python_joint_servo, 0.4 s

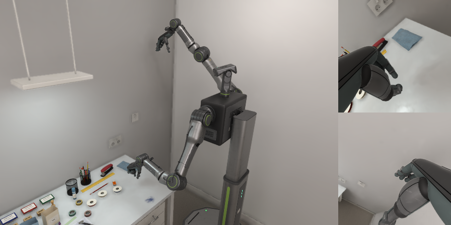R joints 135 17 7 14 -103 14, 708 -64 1770, 1 0 -100, 100 0 1, 114, tips 18 -13 147, 25 124 148, 5 125 149, -15 125 145, -33 123 122. L joints -4 32 104 32 -60 0, 512 448 845, 0 0 -100, -99 10 0, 8, tips 18 -37 148, 18 -73 149, 8 -52 88, -12 -48 79, -25 -47 71. Torso joints 895. Camera -611 1406 1950, 60 -72 -36, -76 -65 3
right.servo_j([2.364, 0.295, 0.121, 0.243, -1.800, 0.248])
right.gripper.move(0.114)
right.move_thumb(0.018, -0.013, 0.147)
right.move_index(0.025, 0.124, 0.148)
right.move_middle(0.005, 0.125, 0.149)
right.move_ring(-0.015, 0.125, 0.145)
right.move_little(-0.033, 0.123, 0.122)
left.servo_j([-0.073, 0.556, 1.807, 0.560, -1.052, 0.004])
left.gripper.move(0.008)
left.move_thumb(0.018, -0.037, 0.148)
left.move_index(0.018, -0.073, 0.149)
left.move_middle(0.008, -0.052, 0.088)
left.move_ring(-0.012, -0.048, 0.079)
left.move_little(-0.025, -0.047, 0.071)
torso.move(0.895)

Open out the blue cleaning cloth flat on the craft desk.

right.servo_j([2.346, 0.295, 0.162, 0.245, -1.823, 0.254])
left.servo_j([-0.002, 0.530, 1.734, 0.624, -1.069, -0.142])
left.move_index(0.018, -0.074, 0.149)
left.move_middle(0.007, -0.052, 0.088)
left.move_ring(-0.012, -0.048, 0.078)
